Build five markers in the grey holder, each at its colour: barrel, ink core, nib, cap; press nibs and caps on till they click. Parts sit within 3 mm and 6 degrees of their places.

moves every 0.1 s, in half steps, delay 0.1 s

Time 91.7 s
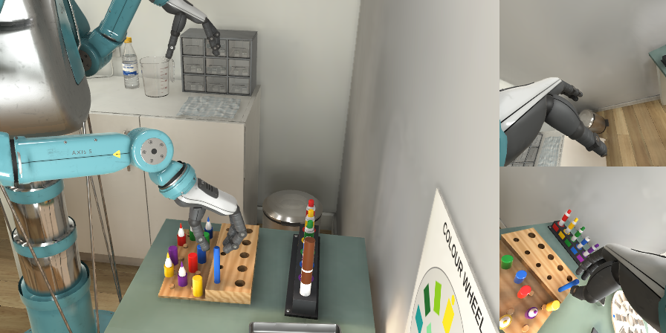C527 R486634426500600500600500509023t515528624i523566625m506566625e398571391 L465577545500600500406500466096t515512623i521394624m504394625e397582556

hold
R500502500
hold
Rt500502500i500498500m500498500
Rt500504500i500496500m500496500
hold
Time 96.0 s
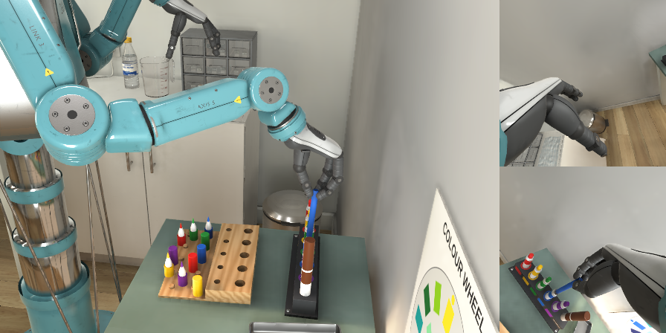C527 R530611436500600500599500512002t516538624i524554625m507555625e441568402 L465577545500600500406500466096t515512623i521394624m504394625e397582556

R498510499
R498512499
R500512500
hold
R500502500
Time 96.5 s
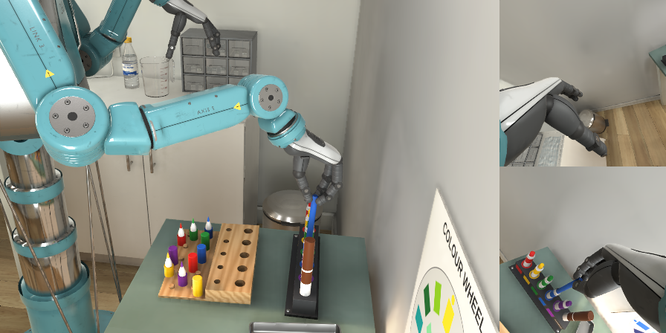C527 R530614436500600500599500512002t516538624i524554625m507555625e440569403 L465577545500600500406500466096t515512623i521394624m504394625e397582556

hold
hold
R497512501
R494528501
R494546501
R496558500
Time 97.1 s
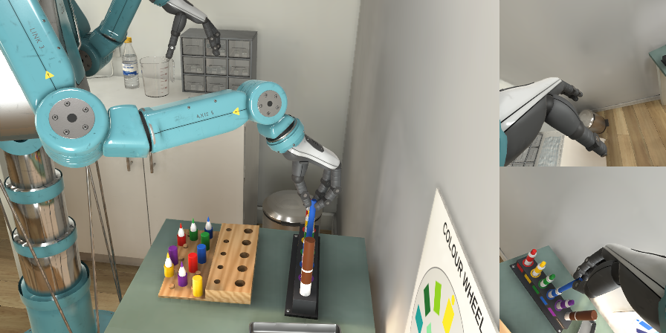C527 R530617437500600500599500512002t516538624i524554625m507555625e440570403 L465577545500600500406500466096t515512623i521394624m504394625e397582556

R498564499
R500562500
R500548500
R500530500
R499514502
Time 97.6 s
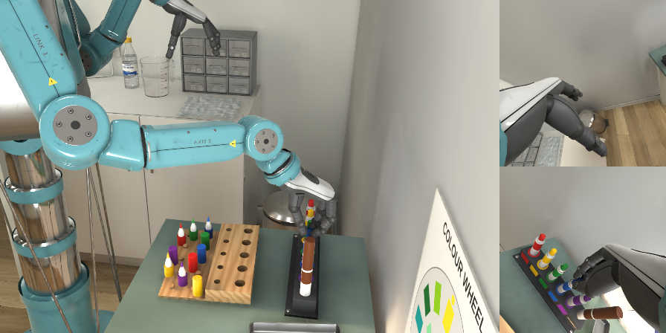C527 R529632436500600500599500512002t516538624i524554625m507555625e438573408 L465577545500600500406500466096t515512623i521394624m504394625e397582556

hold
R498506499
hold
Rt501509497i499496498m499496498
R498502499t500503499i499499499m500499499
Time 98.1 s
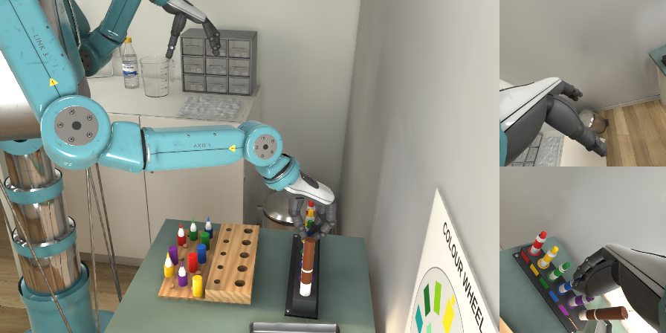C527 R530634437500600500599500512002t517537624i524554625m507554624e438573408 L465577545500600500406500466096t515512623i521394624m504394625e397582556

R498500499t500499500i500501500m500501500
Rt500499500i500501500m501502500
Rt500498500i500502500m500502500
R500500500t500498500i500502500m500503500
Rt500496500i500504500m500504501
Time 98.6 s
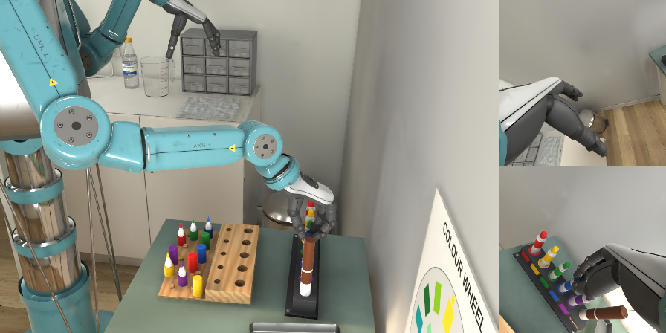C527 R529634436500600500599500512005t517536624i524556625m507556624e438573408 L465577545500600500406500466096t515512623i521394624m504394625e397582556

Rt500498500i500504500m500504501
Rm500504501
Ri500502500
hold
Rt500498500i500503500m500503500
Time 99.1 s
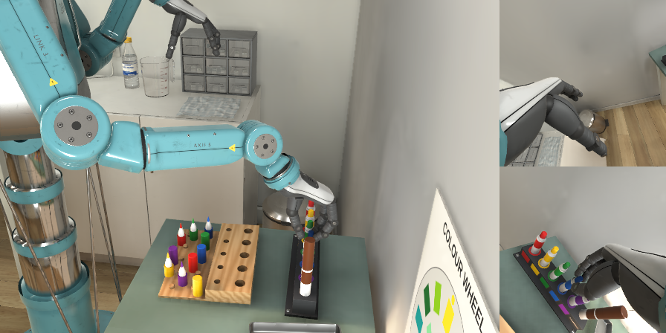C527 R529634436500600500599500512013t517533624i524560625m507560625e438573408 L465577545500600500406500466096t515512623i521394624m504394625e397582556

Rt499498500
Rt499498500m500502500
hold
Rt499499500
Ri499500500
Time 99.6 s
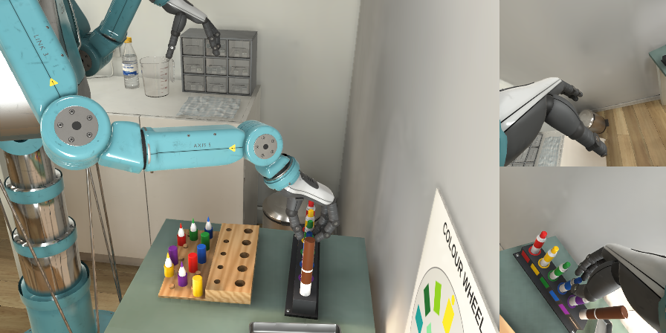C527 R529634436500600500599500512018t516531624i524563625m507563625e438573408 L465577545500600500406500466096t515512623i521394624m504394625e397582556

hold
R498496499t500496500i500503500m500504500
R493480500t500494500i500506500m500506500
R482464498
R449470494
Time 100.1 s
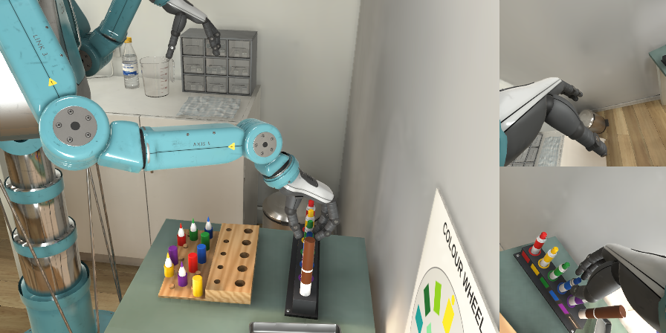C527 R529632436500600500599500512024t515528624i524566625m507566625e438573407 L465577545500600500406500466096t515512623i521394624m504394625e397582556

R417490490
R397510487
R391522488500502500500
R393530489
R394532488502502501500
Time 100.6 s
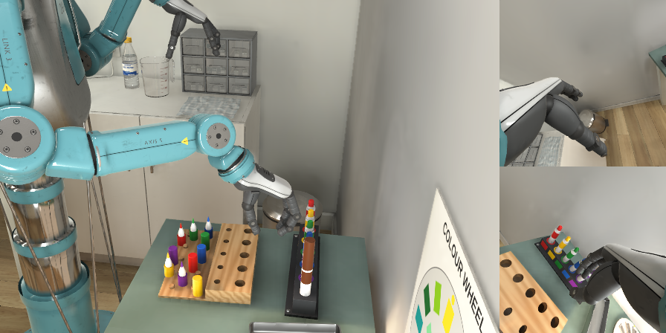C527 R504631434500600500599500511030t515525624i524569625m507569625e414574395 L465577545500600500406500466096t515512623i521394624m504394625e397582556

R394532488
R396532489
R405530490500502500500
R415528492
R438520494
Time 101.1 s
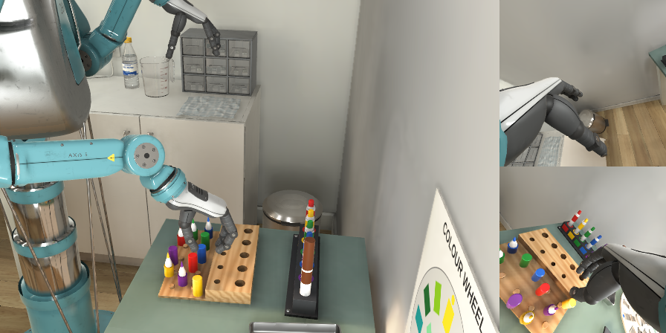C527 R480638431501600501599499510030t515525624i524569625m507569625e394572392 L465577545500600500406500466096t515512623i521394624m504394625e397582556

R460512496
R481508497
hold
hold
hold
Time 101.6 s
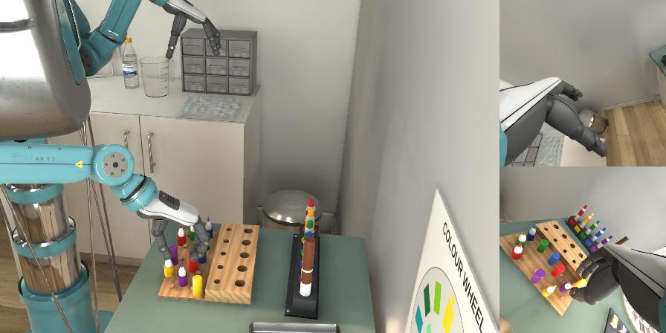C527 R470642430500600500600500510030t515525624i524569625m507569625e385570393 L465577545500600500406500466096t515512623i521394624m504394625e397582556

R500516500
R497534501
R497548501
R500552500
R500542500
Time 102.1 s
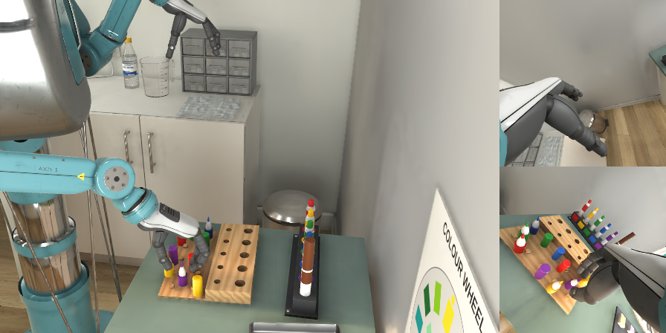C527 R469649430500600500600500510030t515525624i524569625m507569625e386572396 L465577545500600500406500466096t515512623i521394624m504394625e397582556

R500528500
hold
R500504500
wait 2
Rt500503500i500498500m500498500
Rt500508500i500493500m500492500
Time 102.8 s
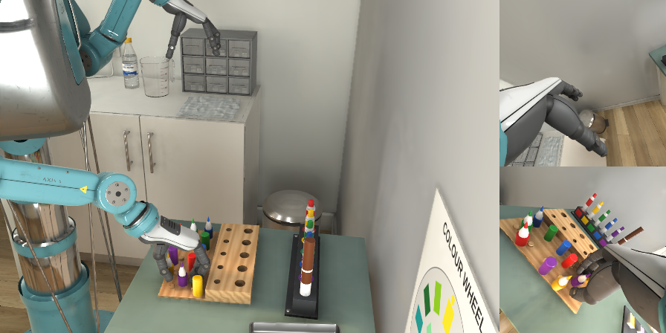C527 R469655430500600500600500510029t515525624i524569625m507569625e386574398 L465577545500600500406500466096t515512623i521394624m504394625e397582556

R502500501t500512500i500489500m500489500
Rt500507500i500492500m500492500
Rt500504499i500498499m500498499
Rt501511496i499497498m499496497
Rt502519493i498493497m499493496
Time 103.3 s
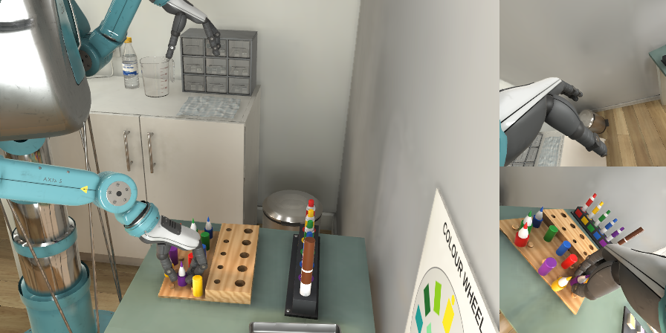C527 R470655430500600500600500510012t515534624i524561625m507561625e387575398 L465577545500600500406500466096t515512623i521394624m504394625e397582556

Rm499492497
R500496500i499491497
R504480500
R514462500t501515494
R540450497t501516494i498490497m500492497
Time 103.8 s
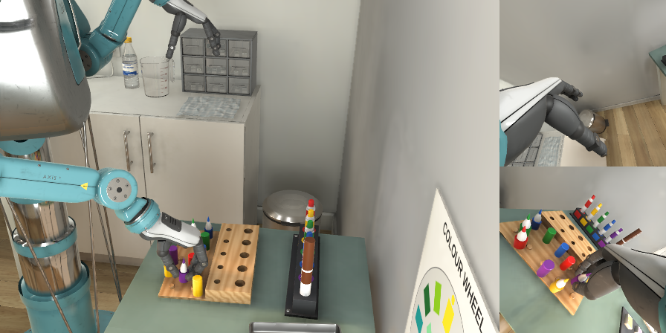C527 R471650430500600500600500510009t516536623i524561625m506560624e387574397 L465577545500600500406500466096t515512623i521394624m504394625e397582556

R568448493
R587452493499498502500e580492475
R592456496e587492482
R593460495500498500500e585494489
R591462494e580494496
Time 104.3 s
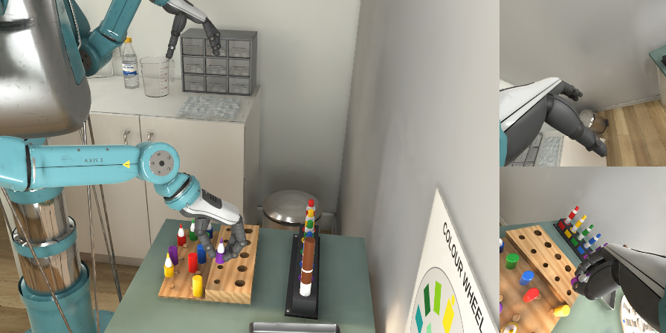C527 R490639429500600500599500511009t516536623i524561625m506560625e402572392 L465577545500600500406500466096t515512623i521394624m504394625e397582556

R591460494
R593460495
R593462495500498500500
R590462495
R581468495
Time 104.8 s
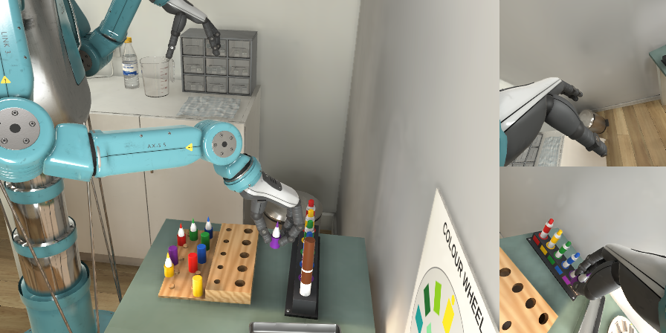C527 R517628427499600500599501512009t516536623i524561625m506560625e428569394 L465577545500600500406500466096t515512623i521394624m504394625e397582556

R569478496
R544498497
R522512499
R506512499t500516495
R500504500
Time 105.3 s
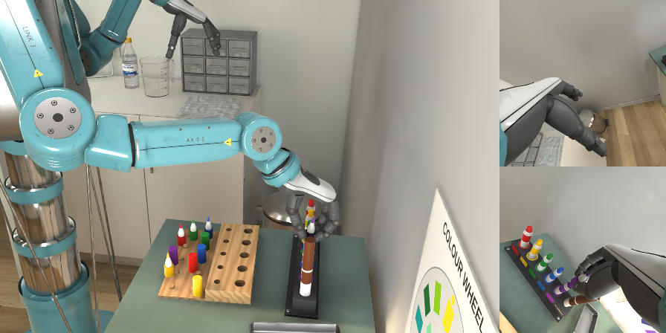C527 R528627426499600500599501512009t516536623i524561625m506560625e437568399 L465577545500600500406500466096t515512623i521394624m504394625e397582556

hold
hold
R498506499500498493500
R497512498501498487500
R495518497
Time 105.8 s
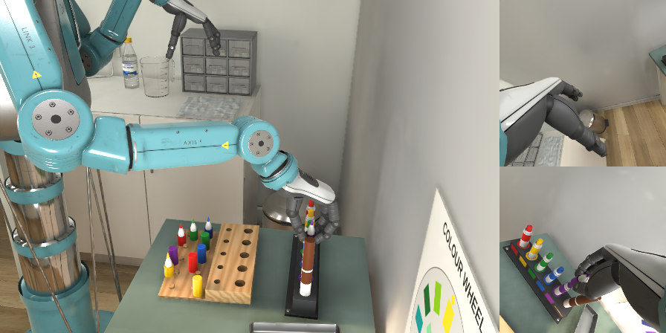C527 R528628426504600500599496513009t514536624i524560625m506560625e434569398 L465577545500600500406500466096t515512623i521394624m504394625e397582556

R498518499
R500518500
R502516501
R500514500
R500512500
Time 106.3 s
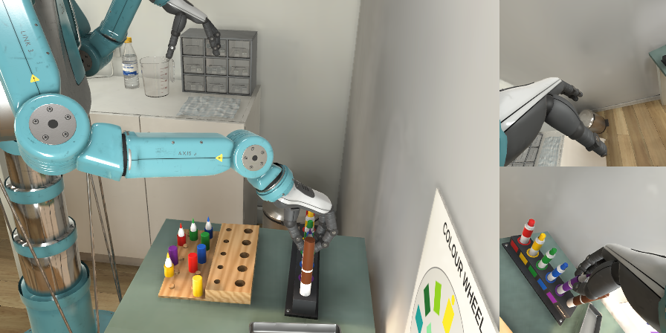C527 R528632426505600501599495513009t514536624i524560625m506560625e434570400 L465577545500600500406500466096t515512623i521394624m504394625e397582556

R498516499
R496522500
R494530498
R494534498499500502500
R492534497t503517494i498492498
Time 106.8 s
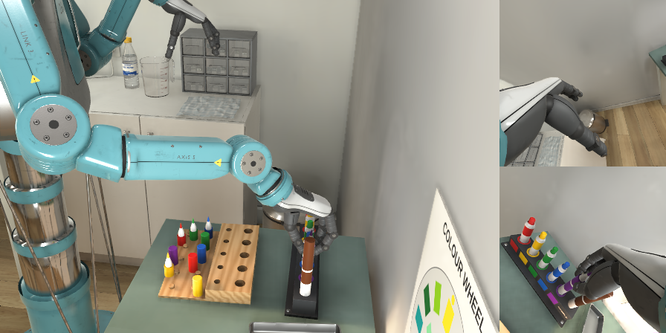C527 R528634426507600501599493513009t514536624i524560625m506559624e434571401 L464576545500600500406500466096t515512623i521394624m504394625e397582556

R492532497
R492532497
hold
hold
hold
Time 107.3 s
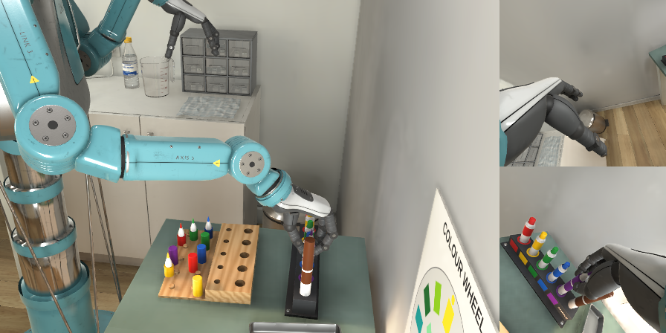C527 R528634427508600501599492513009t514536623i524561625m506560624e434571401 L464577545500600500406500466096t515512623i521394624m504394625e397582556

R495514497t503514495i499493498m500494498
R497498498t501506498i499497499m500497499
R499498497t500499500i499500500m500500499
Ri500501500m500501500
Rt500499500i500502500m500502500
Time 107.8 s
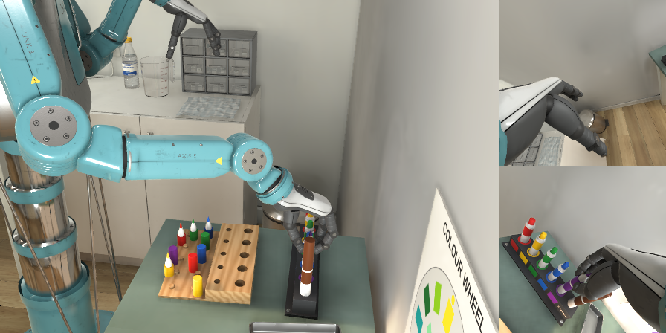C527 R528633426506600501599494513012t514534624i523562625m506561624e434571400 L465577545500600500406500466096t515512623i521394624m504394625e397582556

Rt500499500i500502500m500502500
Rt500498500i500503500m500502500
Rt500498500
hold
Rt500497500i500499500m500501500
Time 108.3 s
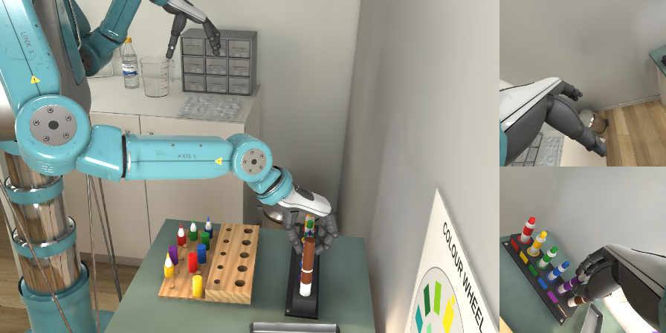C527 R528633426506600500599494513017t514532624i524565625m506563625e434571400 L465577545500600500406500466096t515512623i521394624m504394625e397582556

Rt501497500i500499500
Rm501501500
Rt501498501i500501500m501501501
R500492500500502500500t500495501i500505500m500505501
R500472500
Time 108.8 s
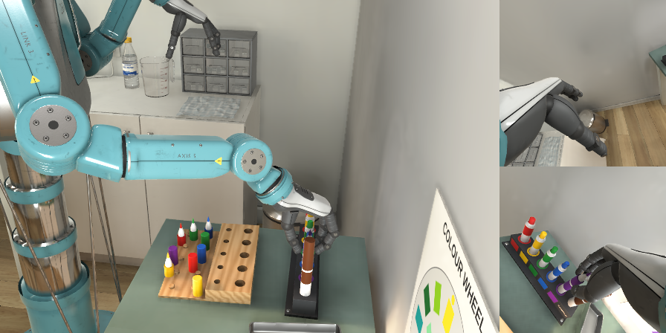C527 R528633426506600500599494512023t515528624i524566625m507566625e434571400 L465577545500600500406500466096t515512623i521394624m504394625e397582556

R496450500500504500500t500496500m500504500
R486428503502510501500
R475420506501512503500
R458432507499512502500
R440456509501514503500
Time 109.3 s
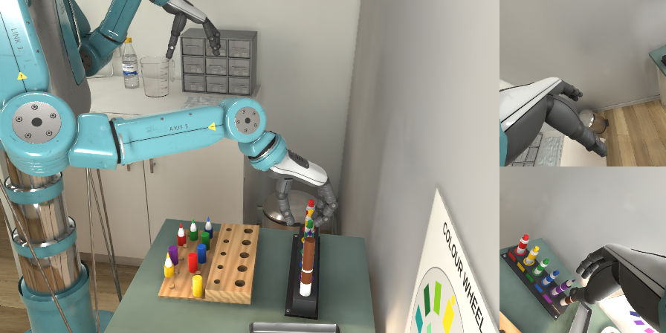C527 R522615427505600500600495504030t515524624i524569625m506570625e430568394 L465577545500600500406500466096t515512623i521394624m504394625e397582556

R423484513501514503500
R415508515501516503500
R410528515501516503500
R410542515501516503500
R410550515501518503500e425520514
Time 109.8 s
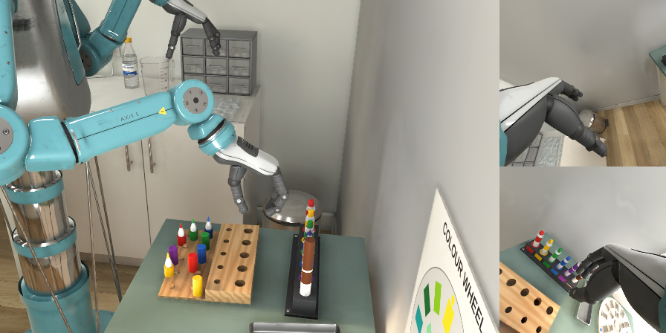C527 R502617430504600500600496491030t515524624i524569625m506570625e416571392 L465577545500600500406500466096t515512623i521394624m504394625e397582556

R413552514501518503500
R415554515500516504500
R415554515498516503500
R415554515499518502500
R419552513501516503500
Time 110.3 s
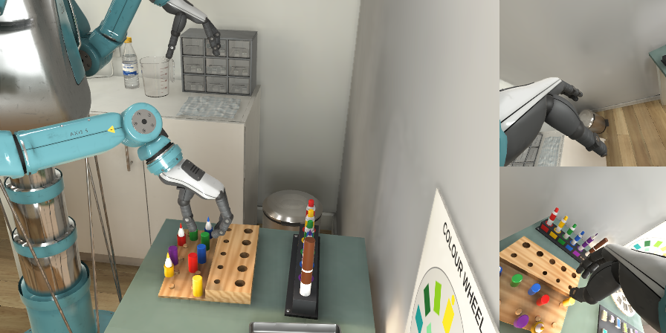C527 R478631434501600500597499475030t515524624i524569625m506570625e395576398 L465577545500600500406500466096t515512623i521394624m504394625e397582556

R429548512501512503500
R441540510499508502500
R458526507
R475516503500502500500
R490508501
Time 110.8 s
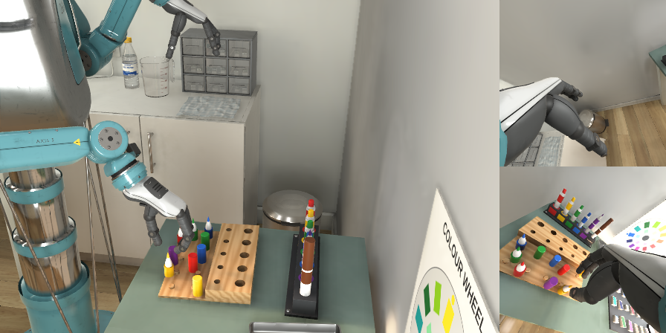C527 R463641437500600500594500467030t515524624i524569625m506570625e379577406 L465577545500600500406500466096t515512623i521394624m504394625e397582556

hold
hold
R499516502e506502499
R497534501
R497548501
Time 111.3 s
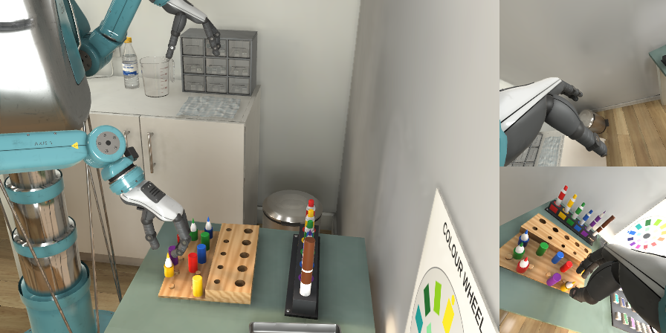C527 R462645437500600500594500466030t515524624i524569625m506570625e379577407 L465577545500600500406500466096t515512623i521394624m504394625e397582556

R497552501
R499542502
R500528500
R500514500
hold
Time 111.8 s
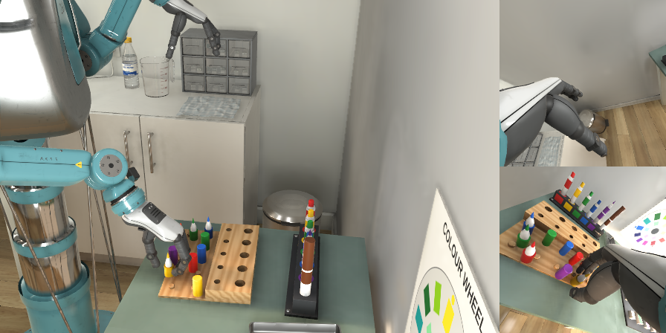C527 R461655437500600500594500467030t515524624i524569625m506570625e379579410 L465577545500600500406500466096t515512623i521394624m504394625e397582556

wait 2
Rt500507500i500495500m500494500
R501500498t500513500i500489500m500489500
Ri500488500m500488500
Rt501505499i500498499m500497499
Rt502512496i499496498m500496497
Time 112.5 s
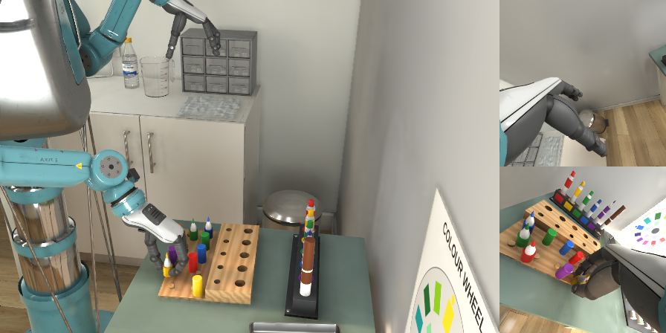C527 R462654437500600500594500466012t515533625i524560626m507560626e379579410 L465577545500600500406500466096t515512623i521394624m504394625e397582556

Rt502520493i498493497m499493496
R502488501t502519493i498490497m499491496
R506468502
R522448507i498489496m500491496
R546438513e539506487
